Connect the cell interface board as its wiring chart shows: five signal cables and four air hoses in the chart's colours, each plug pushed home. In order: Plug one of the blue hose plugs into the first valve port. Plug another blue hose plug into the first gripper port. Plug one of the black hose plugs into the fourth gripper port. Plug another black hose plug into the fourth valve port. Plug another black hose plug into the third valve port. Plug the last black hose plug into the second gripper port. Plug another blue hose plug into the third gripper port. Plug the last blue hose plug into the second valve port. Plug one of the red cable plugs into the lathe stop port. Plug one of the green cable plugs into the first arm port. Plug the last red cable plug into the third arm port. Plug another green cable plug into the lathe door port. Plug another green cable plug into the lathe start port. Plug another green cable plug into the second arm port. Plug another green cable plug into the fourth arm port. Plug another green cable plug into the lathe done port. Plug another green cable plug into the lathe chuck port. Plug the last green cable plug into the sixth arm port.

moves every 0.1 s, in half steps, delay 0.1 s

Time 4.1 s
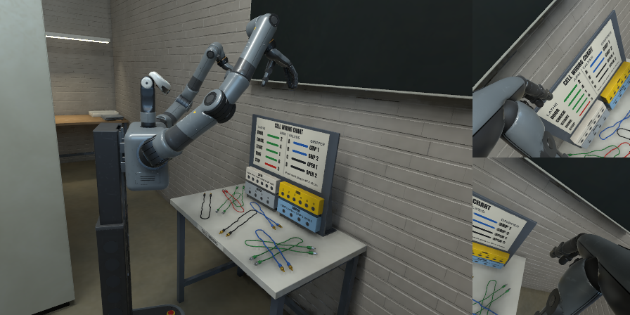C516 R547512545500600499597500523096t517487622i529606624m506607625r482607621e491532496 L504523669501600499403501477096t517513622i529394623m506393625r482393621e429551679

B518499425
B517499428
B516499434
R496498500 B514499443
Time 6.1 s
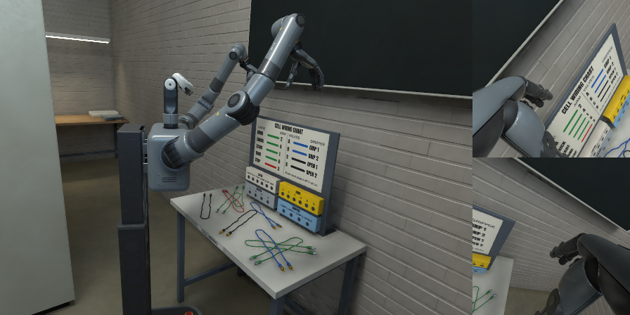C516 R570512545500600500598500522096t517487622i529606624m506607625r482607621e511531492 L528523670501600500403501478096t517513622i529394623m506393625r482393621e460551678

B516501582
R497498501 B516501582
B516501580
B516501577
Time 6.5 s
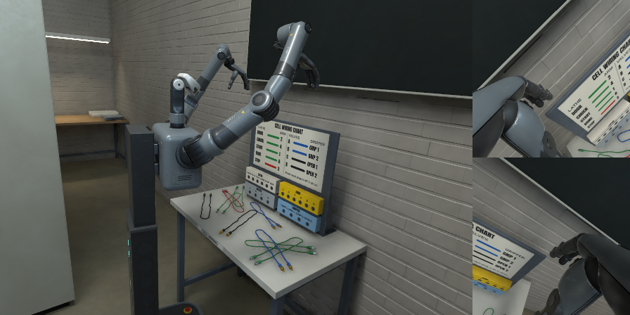C516 R576512583500600500589500545096t517487622i529606624m506607625r482607621e531531517 L504523693501600500411500455096t517513622i529394623m506393625r482393621e437551685

B515501573
B513501567
B512501560
R498500495 L498498495 B511501551
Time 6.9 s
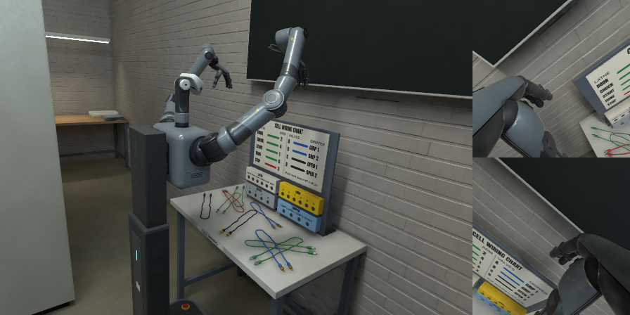C516 R573512617500600500578500563096t517487622i529606623m506607625r482607621e543531543 L480523709501600500422500437096t517513622i529394623m506393625r482393621e415551687

L500498496 B509501542
R502500494 B506500533
L503498497 B504500523
L502498494 B503500513
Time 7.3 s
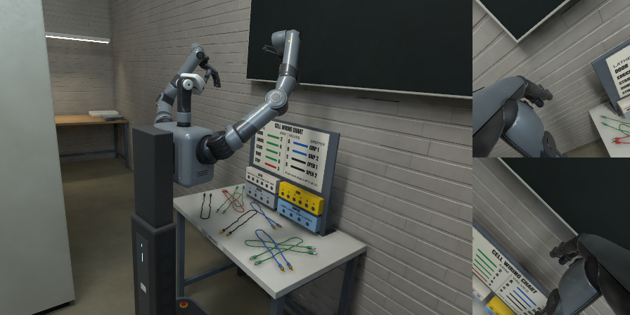C516 R568512635501600500570500572096t517487622i529606623m506607625r482607621e548531559 L464523716501600500431500428096t517513622i529394623m506393625r482393621e401551685

R502498494 L504498495
hold
hold
hold
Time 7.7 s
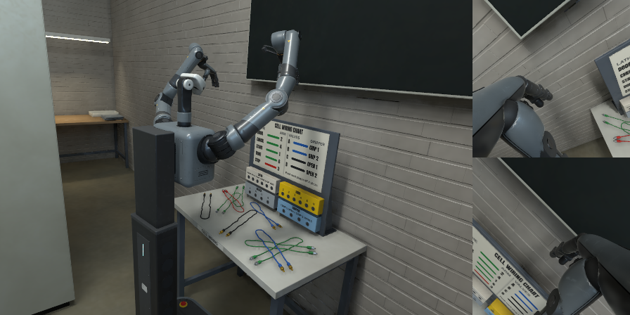C516 R568512636501600500569500573096t517487622i529606623m506607625r482607621e549531563 L463523716501600500432501427096t517513622i529394623m506393625r482393621e400551685

L498500499
hold
hold
hold
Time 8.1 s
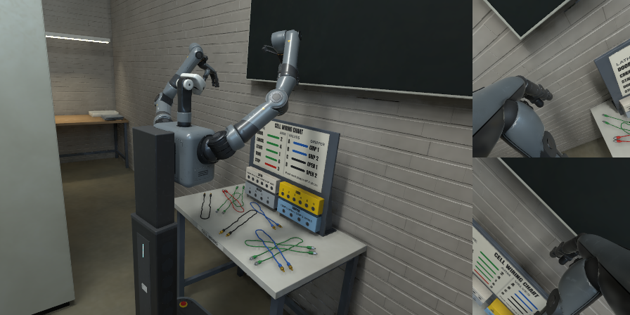C516 R568512636501600500569500573096t517487622i529606623m506607625r482607621e549531562 L463523716501600500432501427096t517513622i529394623m506393625r482393621e400551685

hold
Lm500504500
Lm500524498r501516502
Lm500550481r504543493
Li500501500m500554457r505561466
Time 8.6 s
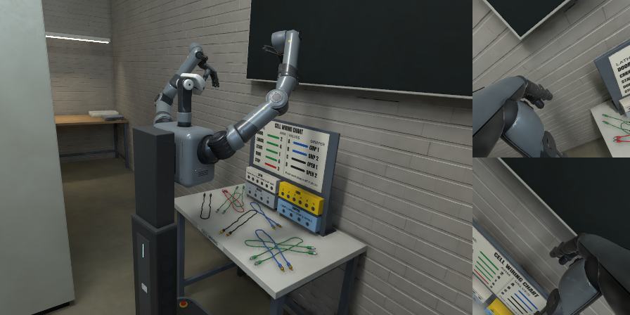C516 R568512636501600500569500573096t517487622i529606623m506607625r482607621e549531562 L463523716501600500432501427096t517513622i529394623m506402625r482397622e400551685

Lm500533458r503546449
Lm500512475r501521460
hold
Lm500501495r500501493
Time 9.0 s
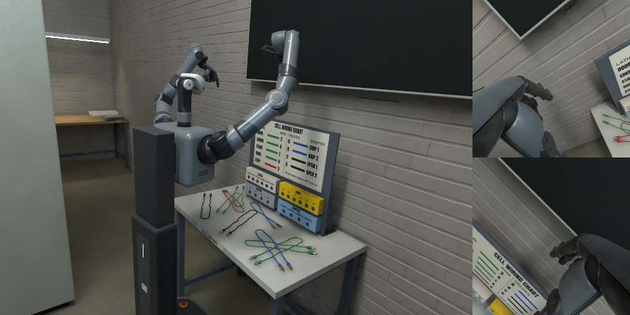C516 R568512636501600500569500573096t517487622i529606623m506607625r482607621e549531562 L463523716501600500432501427071t517513622i529395624m506455580r487460575e400551685

Lr500500495
L506506500m500500497r500499496
L525522503500498504500
L554550506500496511500
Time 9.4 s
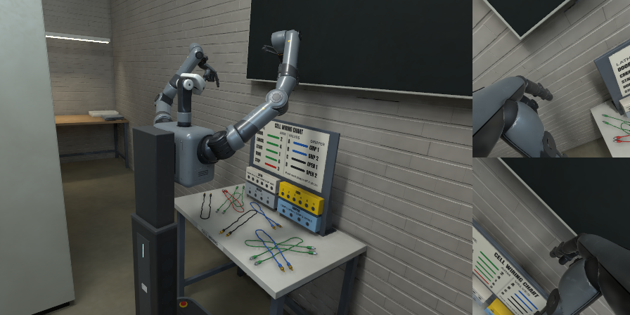C516 R568512636501600500569500573096t517487622i529606623m506607625r482607621e549531562 L464523716501600500432501427071t517513622i529395624m506456575r487460567e400551685

L584586504498496516500
L611622500499498519500e553546525
L630656486500500522500e565564527
L637688463500502522500e568580524
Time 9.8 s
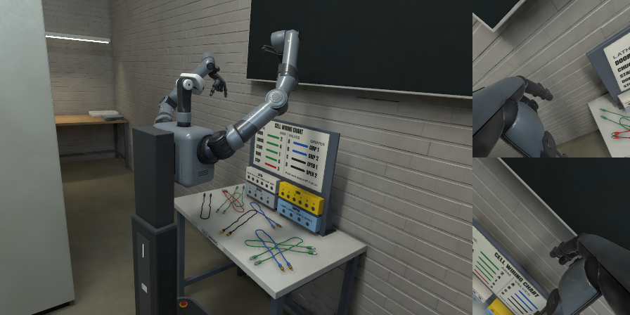C516 R567512636501600500569500573096t517487622i529606623m506607625r482607621e549531562 L480541716490599499434493425071t517513622i529395624m506456575r487460567e408557689

L635716432501508520500e573596517
L626736394499514515500e569614509
L608740353493520506500e566626495
L588724315489524500500e561634481
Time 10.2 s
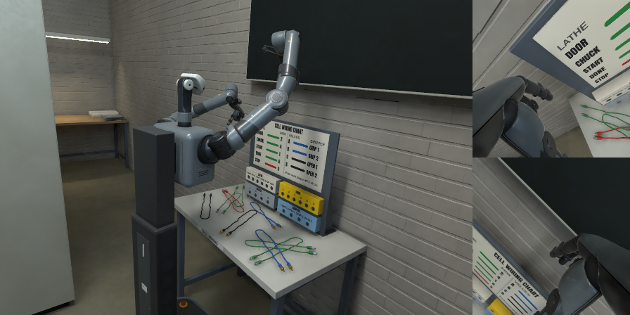C516 R568512636501600500569500573096t517487622i529606623m506607625r482607621e549531562 L509587703475597500432482429071t517513622i529395623m506456575r487460567e424577692

L567692292486526492500e559632465
L553650285484526485500e553624452
L539608286482524480500e550610442
L528570292481524476500e544598436
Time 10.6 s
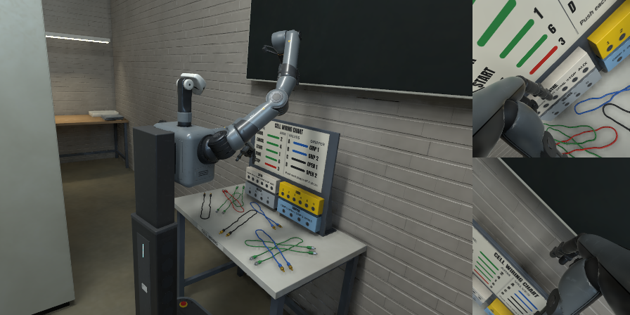C516 R568512636501600500569500573096t517487622i529606623m506607625r482607621e549531562 L525629660478597496419479445071t517513622i529395623m506456575r487460567e437605685

L516540303480522475500e537586431
L504516317478520474500e530572432
L494500337477516476500e524560437
L490486365478514479500e518548443
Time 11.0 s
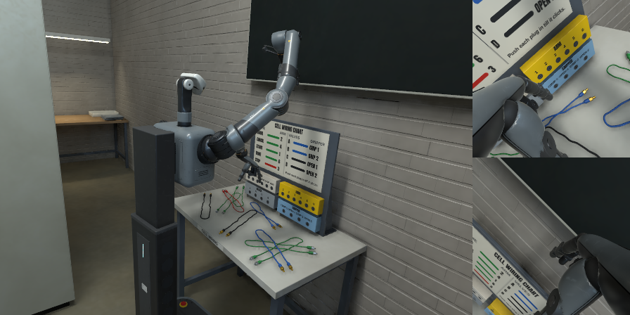C516 R568512636501600500569500573096t517487622i529606623m506607625r482607621e549531562 L530640616494598484409488461071t517513622i529395623m506456575r487460567e446624670

L489480395481510482500e512536453
L490482425485508488500e509524465
L492490459491504495500
L498496484
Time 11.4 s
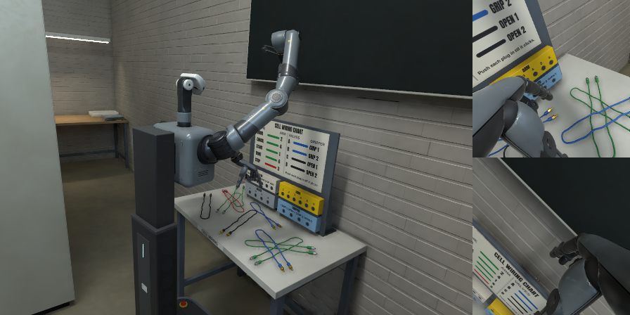C516 R568512636501600500569500573096t517487622i529606623m506607625r482607621e549531562 L528637592504596471405495470071t517513622i529395623m506456575r487460567e449632660

hold
hold
hold
L508510507t500498501i499506502
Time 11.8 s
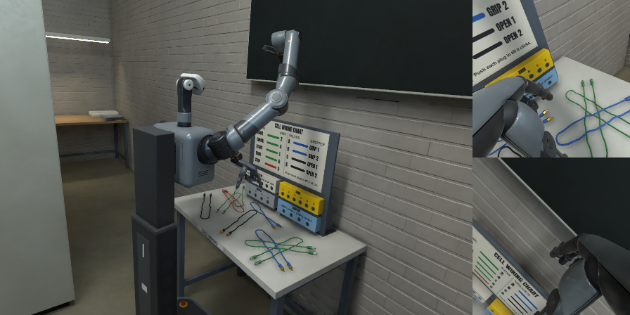C516 R568512636501600500569500573096t517487622i529606623m506607625r482607621e549531562 L528636589505595469405496471071t517513622i529395623m506456575r487460567e450633659

L520524514t500493502i499513502
L530534522t500489502i499515499
L535540526t500490501i499511497
L537544527t500489498i499509490
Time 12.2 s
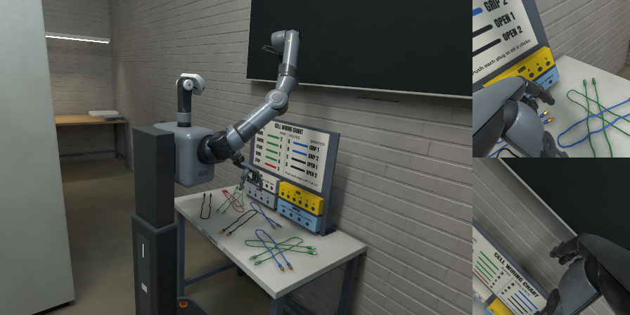C516 R568512636501600500569500573096t517487622i529606623m506607625r482607621e549531562 L532641592505595470405495471058t517506624i528408625m506456575r487460567e449633660

L537546527t500490493i499511485
L536544529499500497500t500489487i499510488
L536544529t500489486i499510494
L539544528t500490491i499510499
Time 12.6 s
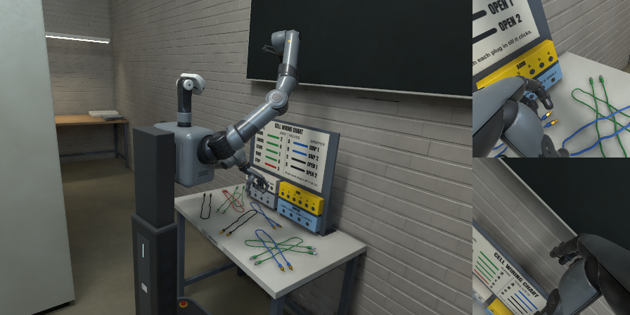C516 R568512636501600500569500573096t517487622i529606623m506607625r482607621e549531562 L540650598505595469404495471035t517491617i527423610m506456575r487460567e447634660

L539544528t500489496i500505500
L537544527t500490499i500504500
L537544527t500498498i499506498m500500499
L537544527t500502500i500502500m500501500
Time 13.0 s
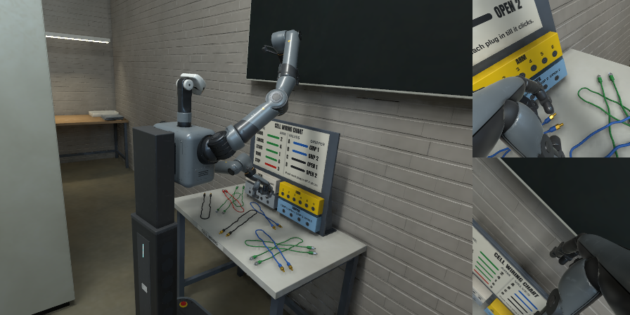C516 R568512636501600500569500573096t517487622i529606623m506607625r482607621e549531562 L548660604505595469404496471018t517478608i526431609m506456575r487460567e447634660

L537542527t500499500m500500501e511492498
L537542527m500500501
L537542527t500498499i500502499m500499500
L536544524501500498500t500498500i500499500
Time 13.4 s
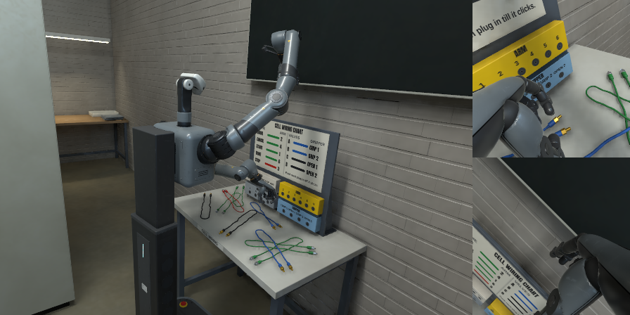C516 R568512636501600500569500573096t517487622i529606623m506607625r482607621e549531562 L557670610505595469404496471015t517476608i526433609m506456575r487460567e449633659

L532544523i500499500
L525544518
L517544513m500501500
L510544506
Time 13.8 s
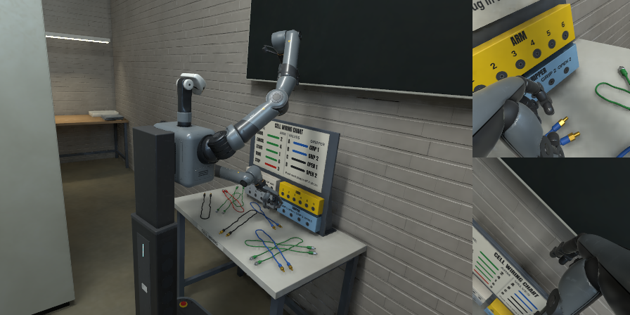C516 R568512636501600500569500573096t517487622i529606623m506607625r482607621e549531562 L564680615505595469404496471014t517475608i526433609m506456575r487460567e452633656

L503544503
L500536500
L500528500500500500500
L500514500
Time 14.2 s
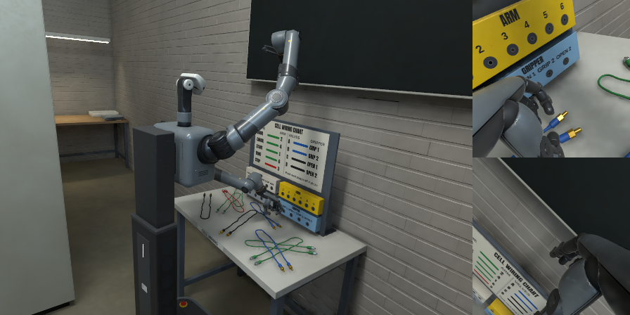C516 R568512636501600500569500573096t517487622i529606623m506607625r482607621e549531562 L565689616506595469404496471013t517474608i526433609m506457575r487460567e453634653

hold
hold
hold
L500526496505500487500
L502552490507500475500
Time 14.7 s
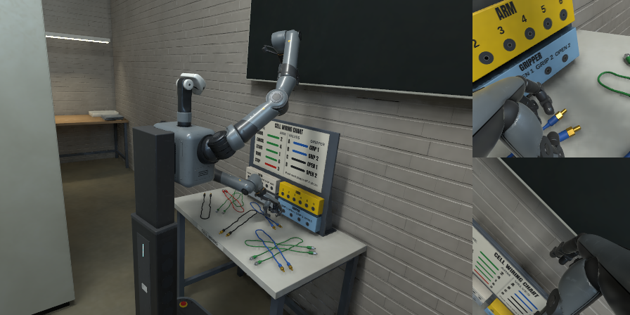C516 R568512636501600500569500573096t517487622i529606623m506607625r482607621e549531562 L565691616506595469404496471013t517474608i526433609m506457575r487460567e453635652

L500556489506500479500
L499546491503500486500
L500538496e495512481
L499532497e501506487
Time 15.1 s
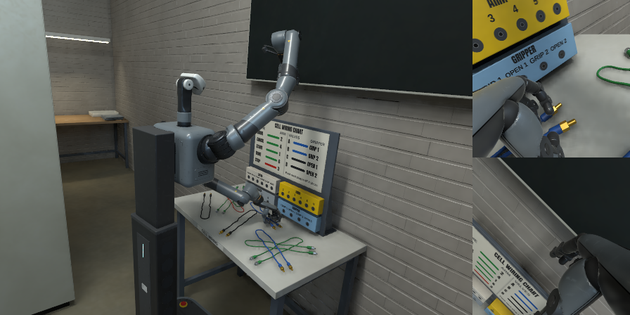C516 R568512636501600500569500573096t517487622i529606623m506607625r482607621e549531562 L566701615519595473405511471013t517474608i526433609m506457575r487460567e449641646

L500518500e500502494
hold
hold
L497500501499500502500t500496500i500505500
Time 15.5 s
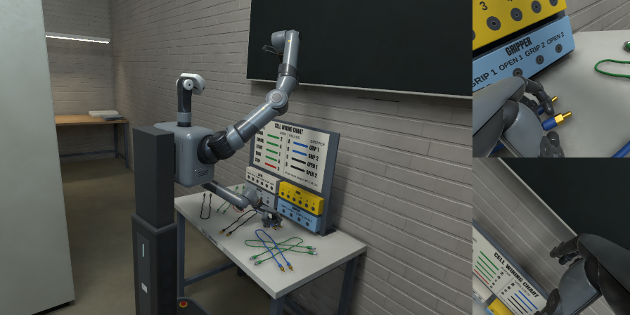C516 R568512636501600500569500573096t517487622i529606623m506607625r482607621e549531562 L566705614520594473405512471013t518474608i526433609m506457575r487460567e449642644

L495500502498500506500
L495500502497500507500t500496500i500505500
L496500500499500508500i500505500
L494500498499500508500i500505500
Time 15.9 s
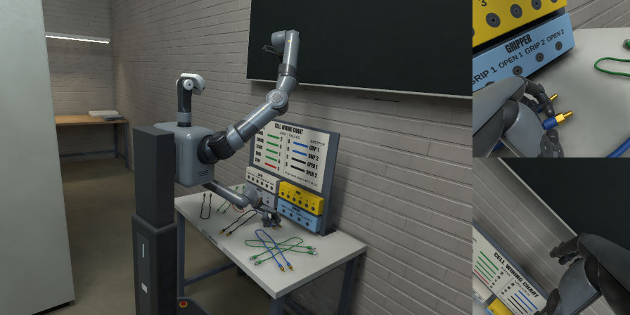C516 R568512636501600500569500573096t517487622i529606623m506607625r482607621e549531562 L565705615516595472405508471007t518470608i525438609m506457575r487460567e449641645

L494500498497500507500t500498500i500505500
L496500499497500507500t500498500i500505500
L496502499499500508500t500497500i500501500
L496502499498500510500t500495497i499506496m500500499r500500499
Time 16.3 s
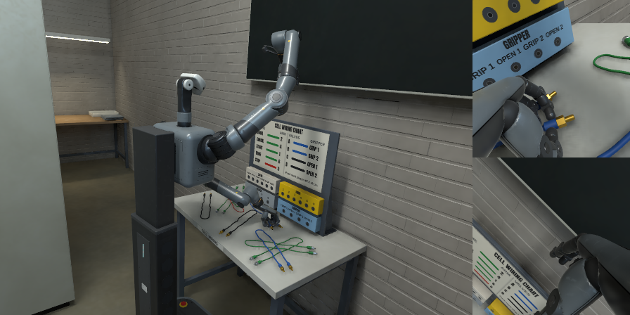C516 R568512636501600500569500573096t517487622i529606623m506607625r482607621e549531562 L564705614511595470404502471002t518469608i525443609m506457575r487460567e451640646

L496502500497500507500t502487494i499512492m500500497r500500497
L497502501499500504500t503484491i499516489
Li499515490m500500497r500500497
Lt504483492i499517490m500500497r500500497
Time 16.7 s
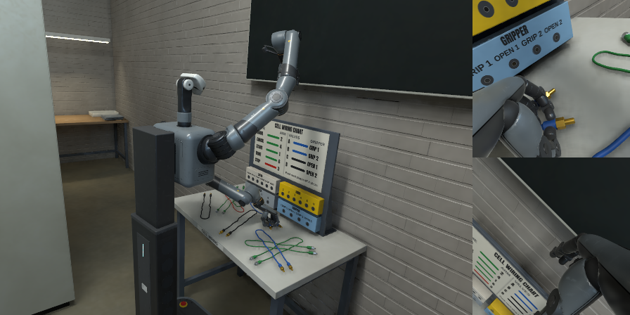C516 R568512636501600500569500573096t517487622i529606623m506607625r482607621e549531562 L563706614506595469404497471000t517466607i525444608m506457573r487459564e452638647

Li499517489m500500497r500500497
Lt504482491i499518488m500500497r500500497
Lm500500497r500500497
hold
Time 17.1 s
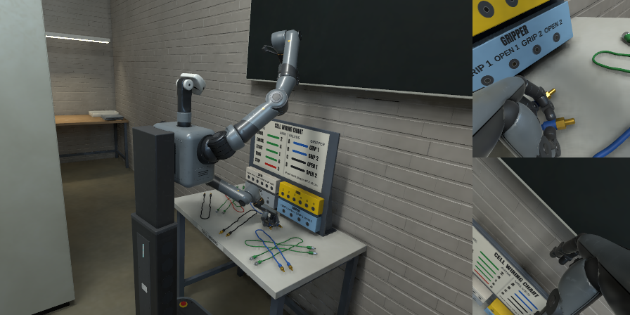C516 R568512636501600500569500573096t517487622i529606623m506607625r482607621e549531562 L563705614506595469404497471000t516466607i525445609m506456569r487459560e452638647

Lm500500497r500499498
L500498500
L500482500
L500460500m500499498r500499499
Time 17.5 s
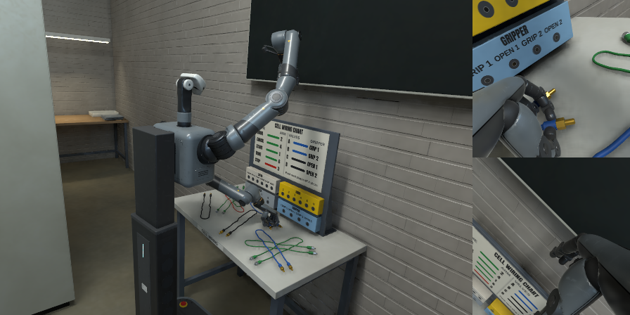C516 R568512636501600500569500573096t517487622i529606623m506607625r482607621e549531562 L563705614506595469404497471000t516466607i525445609m506456565r487459558e452638647

L500436500
L498422499e499482532
L492416505499494502500e495482535
L485414511497488501500e486490531
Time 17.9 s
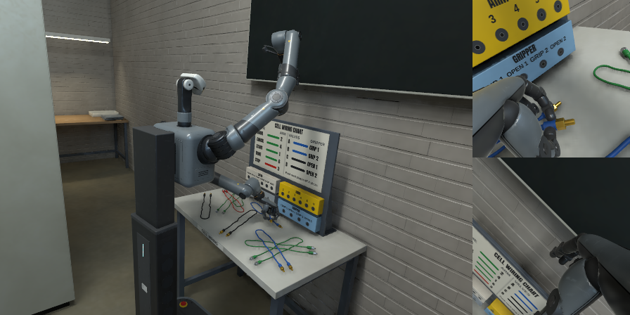C516 R568512636501600500569500573096t517487622i529606623m506607625r482607621e549531562 L563693614506595469404497471000t516466607i525445609m506455564r486458557e451636652

L471414519496478499500e473500526
L458414527496468499500
L446420535496458499500
L439426543496450499500
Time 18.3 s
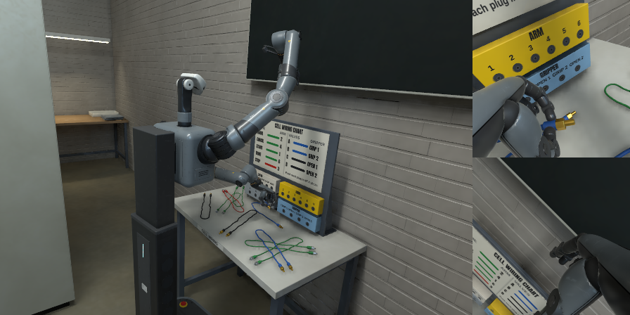C516 R568512636501600500569500573096t517487622i529606623m506607625r482607621e549531562 L557674618512594469410497456000t516466607i525445609m506455563r486458557e445636658

L437434547494448498500
L439442547494446500500e462516498
L440452550496446500500e469514497
L444462551496446499500e473516492
